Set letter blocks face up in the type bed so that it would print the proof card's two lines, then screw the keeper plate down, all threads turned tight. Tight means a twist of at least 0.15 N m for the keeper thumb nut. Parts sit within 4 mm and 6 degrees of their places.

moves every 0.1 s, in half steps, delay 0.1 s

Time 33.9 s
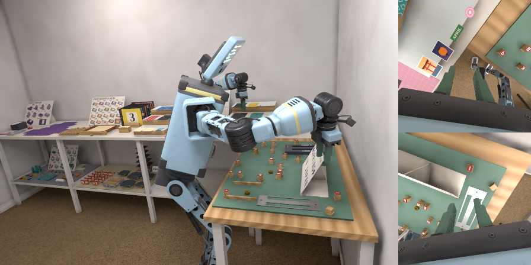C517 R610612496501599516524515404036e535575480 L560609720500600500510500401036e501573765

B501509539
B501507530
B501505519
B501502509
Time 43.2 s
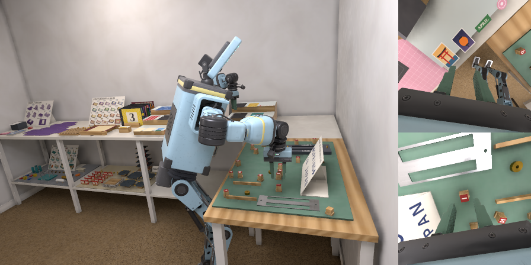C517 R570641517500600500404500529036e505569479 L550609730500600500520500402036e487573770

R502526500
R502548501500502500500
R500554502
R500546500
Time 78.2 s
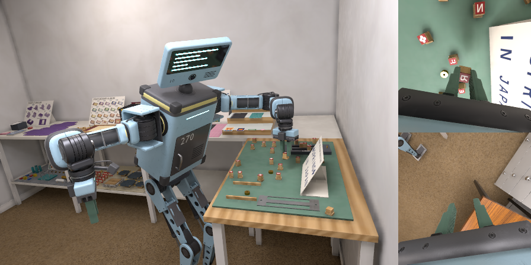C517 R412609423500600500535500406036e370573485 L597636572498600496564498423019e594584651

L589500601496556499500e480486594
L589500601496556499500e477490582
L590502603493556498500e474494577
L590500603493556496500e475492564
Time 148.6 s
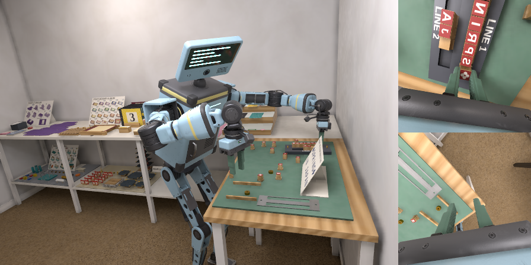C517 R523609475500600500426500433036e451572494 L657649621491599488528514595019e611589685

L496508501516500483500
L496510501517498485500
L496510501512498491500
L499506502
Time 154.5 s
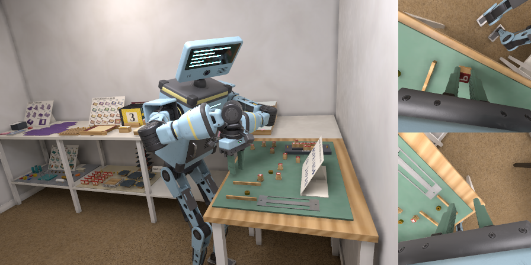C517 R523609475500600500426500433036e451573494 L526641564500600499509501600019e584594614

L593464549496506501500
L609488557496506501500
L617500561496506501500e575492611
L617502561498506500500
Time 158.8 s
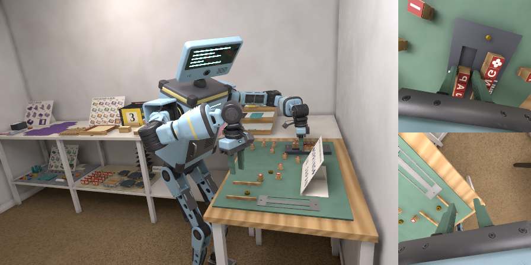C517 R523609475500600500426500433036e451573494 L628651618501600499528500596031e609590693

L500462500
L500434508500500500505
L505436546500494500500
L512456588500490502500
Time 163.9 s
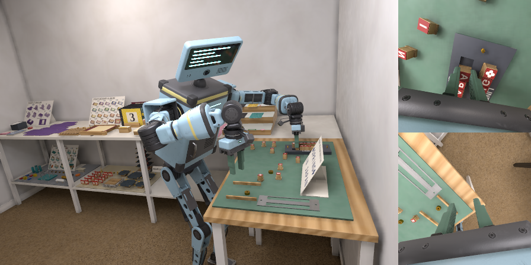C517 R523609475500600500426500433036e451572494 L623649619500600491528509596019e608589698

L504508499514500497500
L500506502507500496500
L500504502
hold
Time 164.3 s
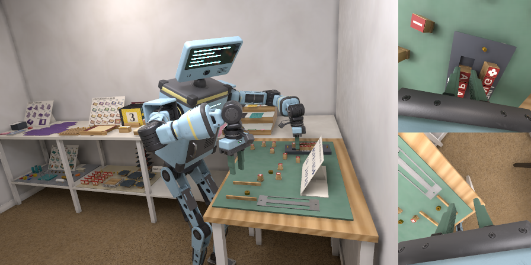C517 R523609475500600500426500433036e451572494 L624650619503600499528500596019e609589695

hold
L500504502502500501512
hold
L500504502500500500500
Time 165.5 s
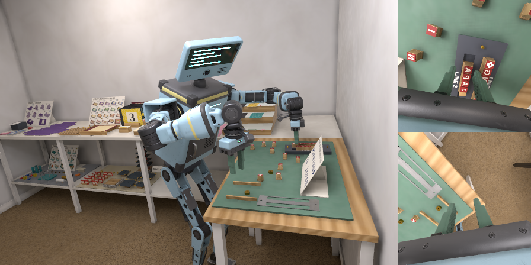C517 R523609476500600500426500433036e451572494 L618638613503600499545500589036e611585690

L409490401502580501500
L407498400502584500500
L405500400502584500500e496500387
L407500400500582500500e487496384
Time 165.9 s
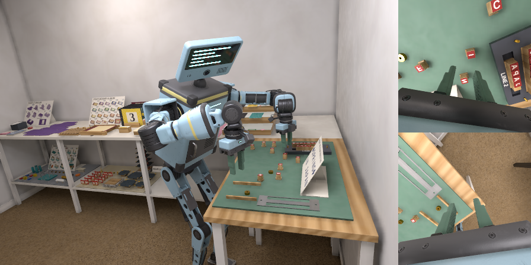C517 R523609475500600500426500433036e451572494 L597636591502600500589498545036e611586666

L406500398500582502500
L404500398500584502500
L407500400500582500500
L407504400498582500500
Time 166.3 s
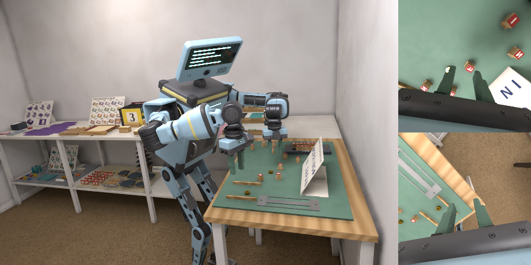C517 R523609475500600500426500433036e451572494 L577636568501600500599499483036e604586640

L409512401498582500500
L418520411500572500500
L435522430500558500500
L460516456498536500500
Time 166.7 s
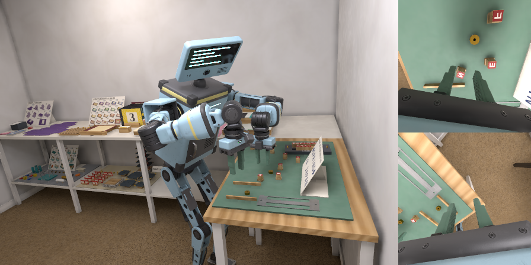C517 R523609475500600500426500433036e451572494 L559640549500600501576500435036e590586619

L485508483498514500500
hold
hold
hold
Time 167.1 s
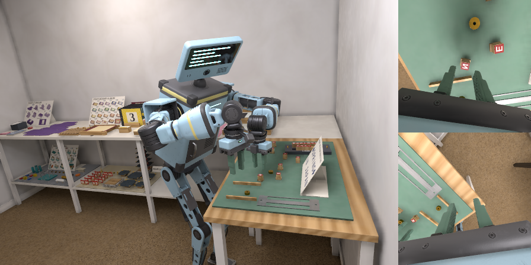C517 R523609475500600500426500433036e451572494 L557641547500600500571500430036e588587617

L501526498500496500497
L504552499500492500497
L502558500
L502548500500496500500
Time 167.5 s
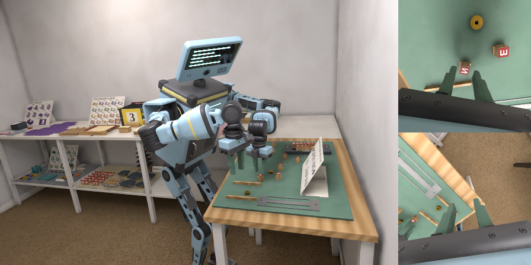C517 R523609475500600500426500433036e451572494 L557649547500600500574500433033e588591617

L500528500
hold
L500500500
L500500500498500500467
hold
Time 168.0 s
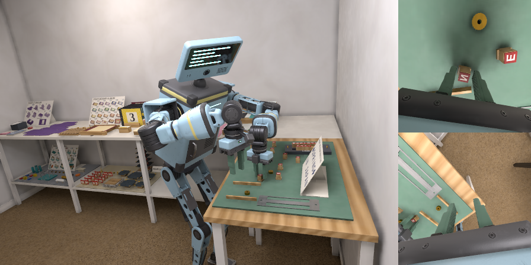C517 R523609475500600500426500433036e451572494 L557653547500600500575500433033e587593618

L500500500500500500500
hold
hold
hold
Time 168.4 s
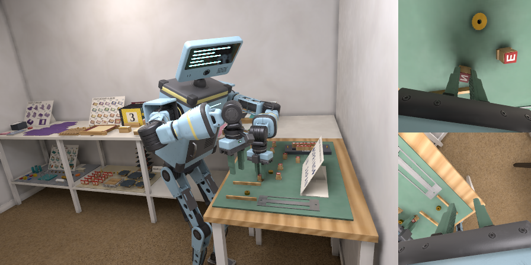C517 R523609475500600500426500433036e451572494 L557653547500600500575500433019e588593618

L500460500
L504422507500496500500
L527418534498474500500
L554442567496448499500
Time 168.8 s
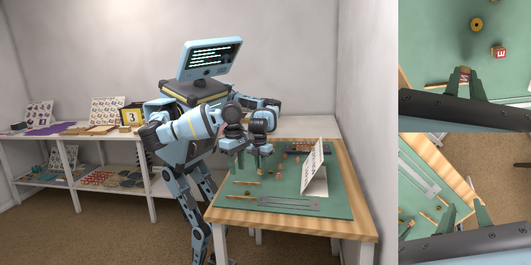C517 R523609475500600500426500433036e451572494 L559641550500600499580499440019e592587621

L576468590494430500500
L586490604494420501500
L587500608495416503500
L587500608493414504500
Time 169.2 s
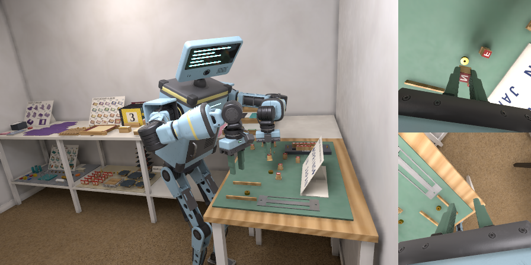C517 R523609475500600500426500433036e451572494 L577636571502600494600497493019e606587645

L587502608493414504500
L587502610493416504500e523498639
L587502608491416506500e510494640
L587502606489416507500
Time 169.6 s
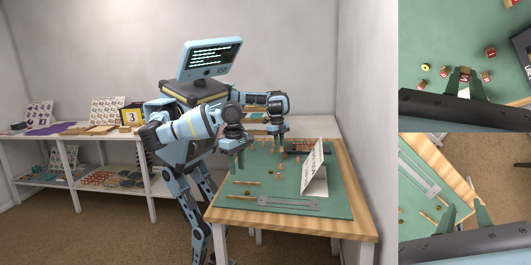C517 R523609475500600500426500433036e451572494 L596636595505599489583503555019e612587676

L587504606490418509500
L584508603490422509500
L568514580491438506500
L547514556495456505500
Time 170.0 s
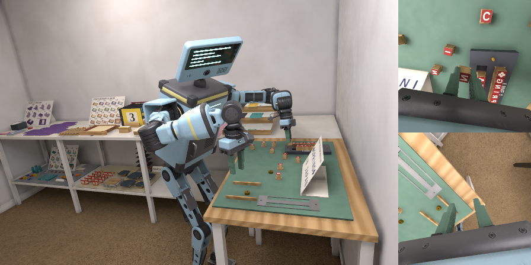C517 R523609476500600500426500433036e451573494 L614638616507598484540512591019e607587702

L526510531499474502500
L511504512500488500500
L503502503
hold
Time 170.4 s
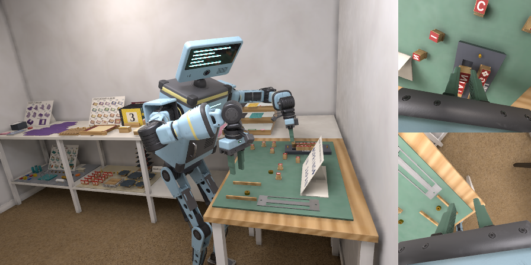C517 R523609475500600500426500433036e451573494 L617639620507598484528513595019e606586706

hold
L500510500
L500520500
L500528500
L500530500
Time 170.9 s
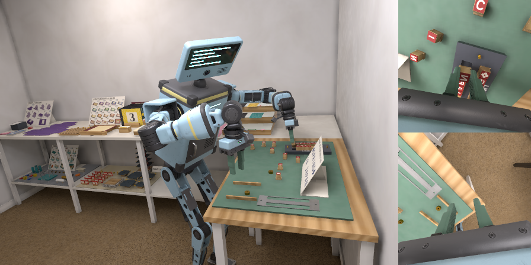C517 R523609475500600500426500433036e451573494 L617642621507598484528513595019e605588706

L506524499
L512516497498500499500
L508510498
L500510500e500496500
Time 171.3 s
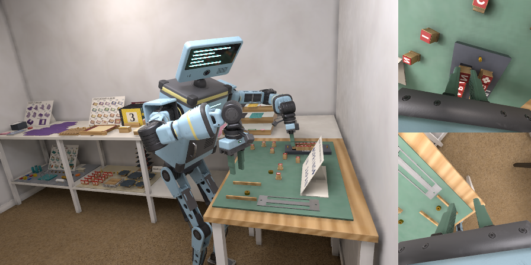C517 R523609475500600500426500433036e451573494 L619647620508598483528514595019e605589706

L496508501
L494504501
L497502505500500502500
L501502506503500505500
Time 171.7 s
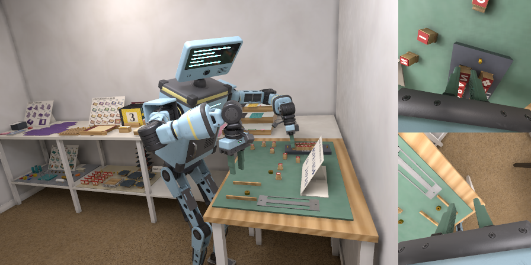C517 R523609475500600500426500433036e451572494 L618649620508598483529514595019e605589706

L505506503514500507500
L506508499524500504500
L506510499521500503500
L504510499515500502500
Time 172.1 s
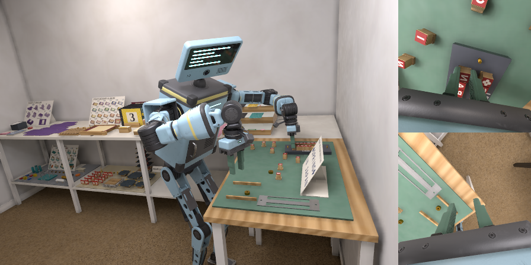C517 R523609475500600500426500433036e451572494 L619650620504600494528505596019e607590699

hold
L500504502504500499500
hold
hold
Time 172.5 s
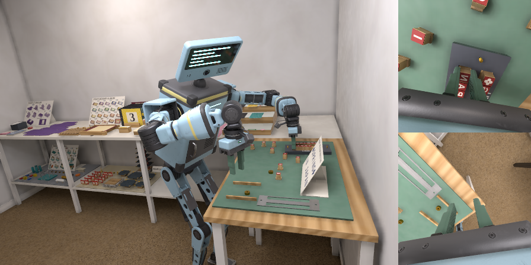C517 R523609475500600500426500433036e451572494 L619650620504600499528500596019e608590697

L500504502500500500512
hold
hold
hold
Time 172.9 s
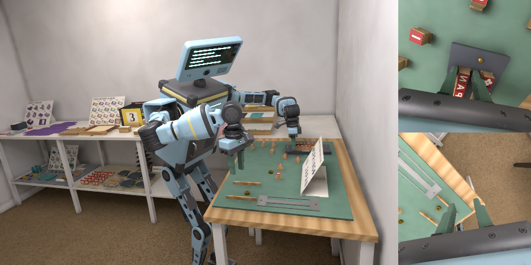C517 R523609475500600500426500433036e451572494 L619651620503600499528500596031e608590697

hold
L500498500
L500490500
L500460498
L498432490500502502505
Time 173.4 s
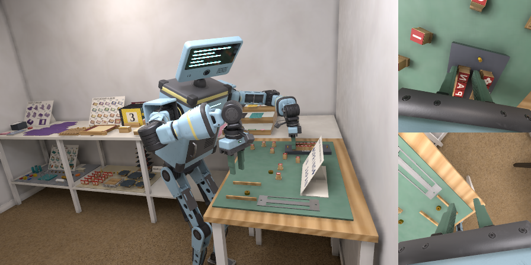C517 R523609475500600500426500433036e451572494 L619647620504600499528500596031e608589697

L492436451500506502500
L485458407500510502500
L480488381503514503500e517500380
L479510377503514503500e506504377
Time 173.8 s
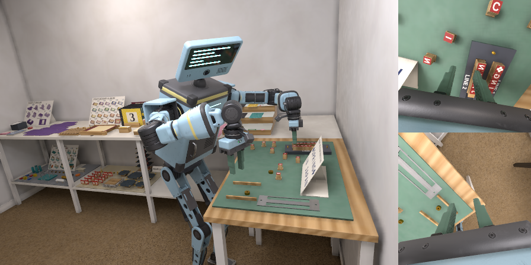C517 R523609475500600500426500433036e451572494 L616637603501600500535500594036e612587680

L483518399500512502500
L488518427498510500500
L493514465
hold
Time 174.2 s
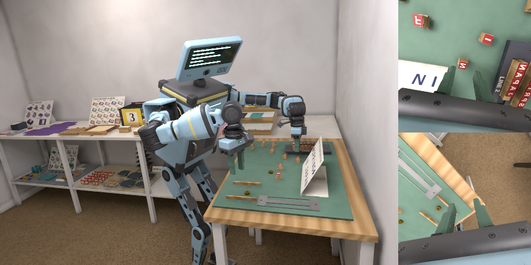C517 R523609475500600500426500433036e451572494 L613641586500600500542500591036e611589663

L500500500
L500502500500500500500
hold
hold
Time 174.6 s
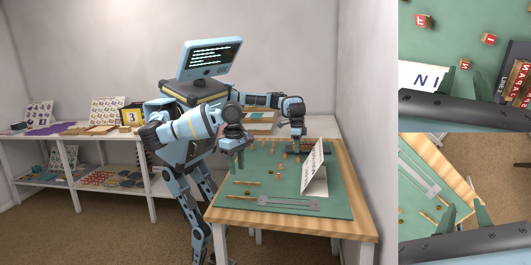C517 R523609475500600500426500433036e451572494 L613641586500600500542500591036e611589663

L504526499
L508550498
L506558499
L502548500
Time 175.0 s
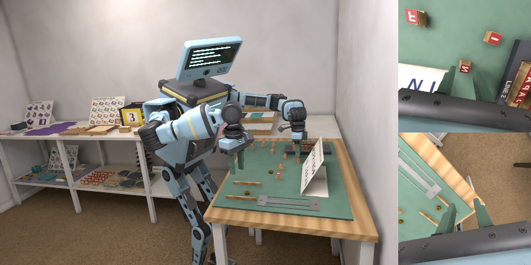C517 R523609475500600500426500433036e451572494 L614649586500600500542500591036e610593663

L500528500
L500508500
hold
L500502502500500500464
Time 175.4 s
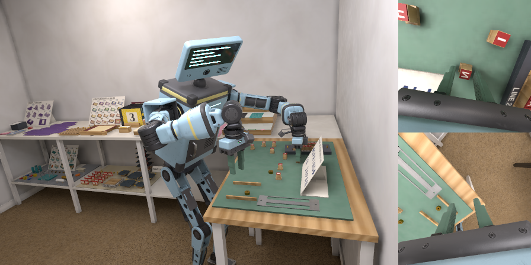C517 R523609475500600500426500433036e451572494 L614653586500600500542500591036e609594663

L500500500
hold
hold
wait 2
L500464500
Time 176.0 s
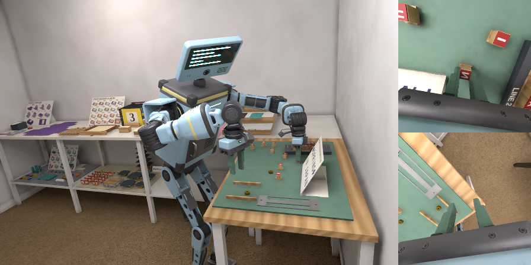C517 R523609475500600500426500433036e451572494 L614653586500600500542500591019e609594663

L505430503
L528422522496496501500
L556434542494494501500
L583462558492490502500
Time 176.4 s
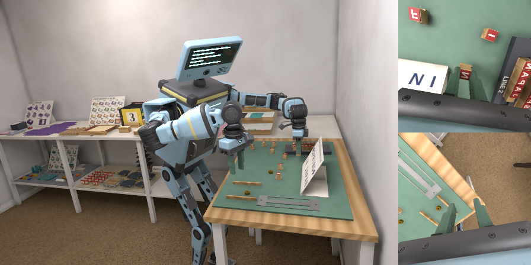C517 R523609475500600500426500433036e451572494 L618640589500600498540502592019e611588668

L600488568488488503500
L604504571488488501500
L598510568490488501500
L578514555492490502500
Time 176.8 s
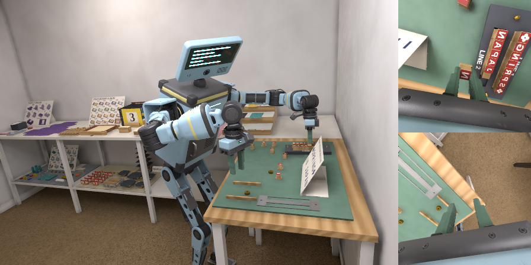C517 R523609475500600500426500433036e451572494 L640637604499600490532510594019e611587681

L555514538494494501500
L530510519496496499500
L512504507
hold
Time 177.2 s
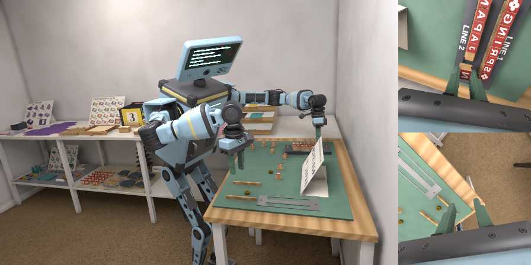C517 R523609475500600500426500433036e451572494 L650640611498599486527514595019e611588685

L500500500
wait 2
L498508500
L498520500
L498530500e500504500
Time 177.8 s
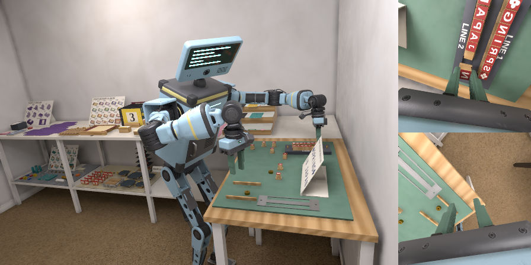C517 R523609475500600500426500433036e451572494 L650641611499599486527514595019e611589685

L500532498
L500528500
L500524500
L501516504
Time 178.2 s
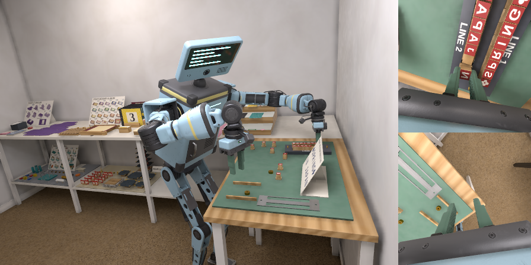C517 R523609475500600500426500433036e451572494 L650647611499599486527514595019e610590685

L501506506502500500500
L497504503512500497500
L493508504519500495500
L492510502519500495500
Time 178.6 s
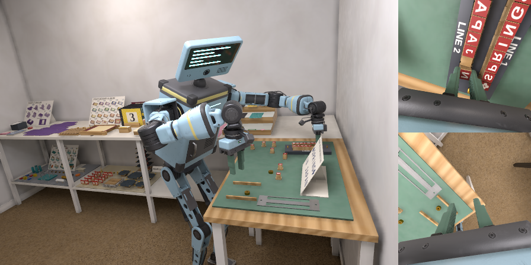C517 R523609475500600500426500433036e451572494 L649649611500600491528509596019e611590682

L496508501513500495500
L499506502508500498500
hold
hold
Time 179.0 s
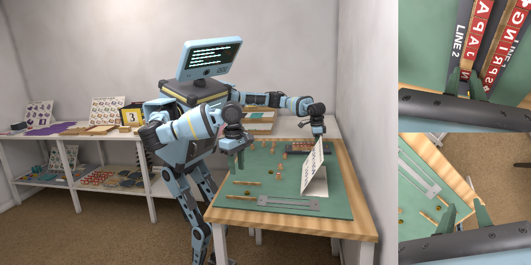C517 R523609475500600500426500433036e451572494 L648650611502600499528500596019e611590680

L500502502500500500512
hold
hold
hold
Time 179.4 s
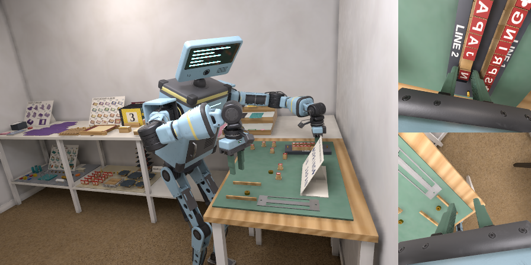C517 R523609475500600500426500433036e451572494 L648651612502600499528500596031e611590680

hold
L500498500
L500490500
L498462500
L489434499500502500505
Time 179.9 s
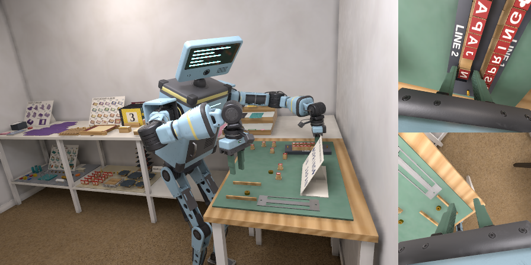C517 R523609475500600500426500433036e451572494 L648647611502600499528500596031e611589680

L454436489500506500500
L412454479502512501500
L388478474502516501500
L378494473500518502500
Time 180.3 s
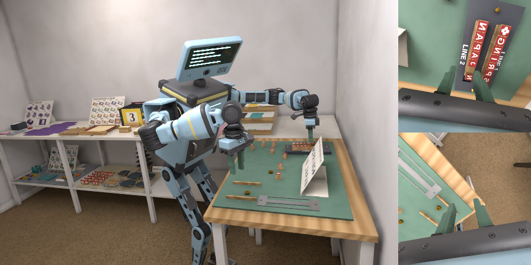C517 R523609475500600500426500433036e451572494 L632636608503600500536500593036e611586682

L376512474501518504500
L382520472501518504500e501510479
L401522477501514504500
L430518485501510504500
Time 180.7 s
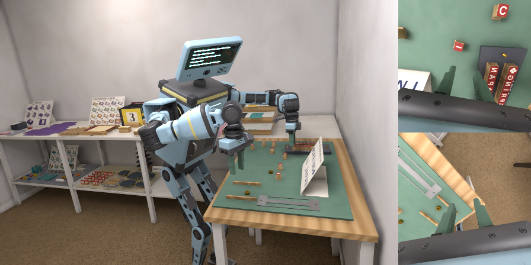C517 R523609475500600500426500433036e451572494 L607639602501600500547500588036e611588679

L463512493
hold
hold
hold
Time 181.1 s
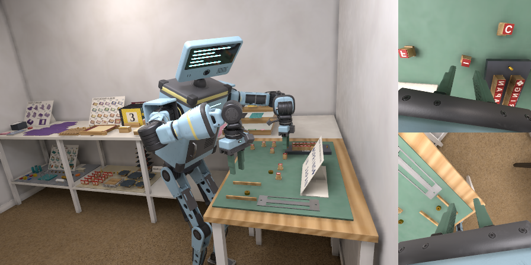C517 R523609475500600500426500433036e451572494 L603641601500600500549500587036e611589678

L497528503500498500500
L495552505
L497558505500498500500
L500548502
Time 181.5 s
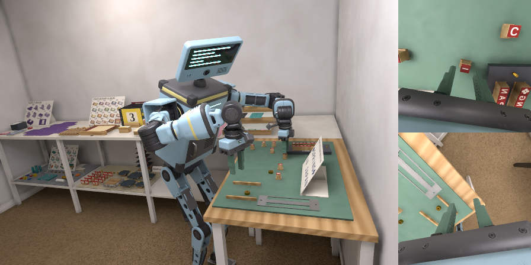C517 R523609475500600500426500433036e451572494 L602649602500600500548500588036e610593679

L500528500
hold
L500500498
L500500500500500500464
hold
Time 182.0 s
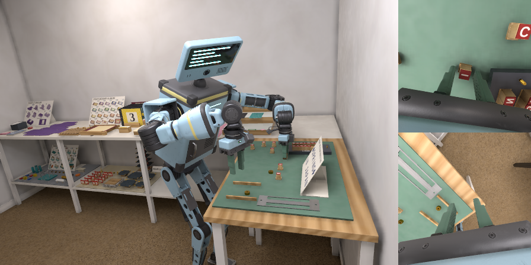C517 R523609475500600500426500433036e451572494 L602653602500600500548500588036e610595679

L500500500
hold
hold
hold
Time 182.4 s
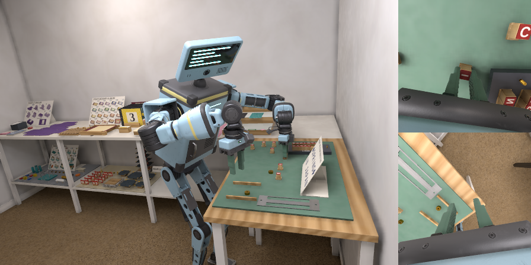C517 R523609475500600500426500433036e451572494 L602653602500600500548500588019e610595679

L500466500
L504434501
L528424505498496500500
L558430508497492503500
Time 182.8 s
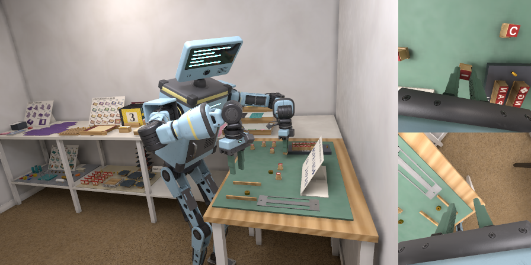C517 R523609475500600500426500433036e451572494 L604642602500600499547501588019e611590680

L590456512495490505500
L611486515494488508500
L617500516491486506500e501490512
L618500518493486506500
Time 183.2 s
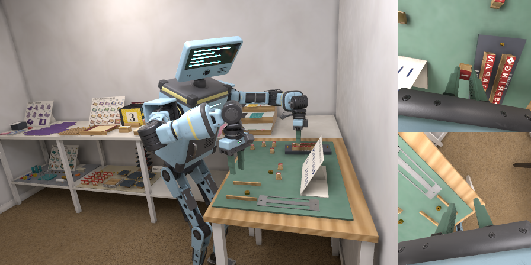C517 R523609475500600500426500433036e451572494 L627637605495600495538507592019e611587683

L618504518493486506500
L609512516493488506500
L588516513495490503500
L560514508496492501500
